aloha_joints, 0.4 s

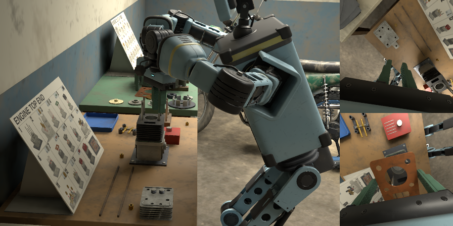R joints 136 17 -97 100 108 -87 -2, 445 -22 274, 0 -1 -100, -99 11 0, 99. L joints 140 70 -91 122 -71 103 91, 389 333 316, 1 0 -100, 60 -80 1, 24. Torso joints 412. Base. Camera 292 1693 760, 4 -95 -32, -100 -6 3
[2.451, 1.229, -1.596, 2.129, -1.248, 1.803, 1.584, 0.22, 2.374, 0.296, -1.687, 1.748, 1.894, -1.512, -0.043, 0.90, 0.412, 0.000, 0.000, 0.000]

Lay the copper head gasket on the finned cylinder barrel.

[2.450, 1.231, -1.597, 2.130, -1.248, 1.802, 1.584, 0.22, 2.342, 0.260, -1.684, 1.744, 1.865, -1.495, -0.113, 0.73, 0.412, 0.000, 0.000, 0.000]
